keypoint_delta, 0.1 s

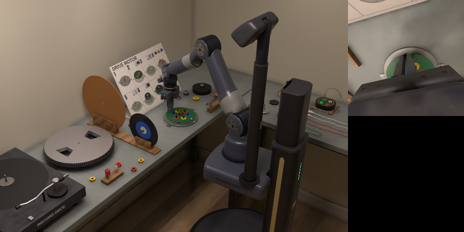R -22 1228 2125, 0 100 0, 55 0 84, 8. Base. Camera 1261, 0 51 86, 100 0 0

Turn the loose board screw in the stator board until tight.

R500500500496499486505499515
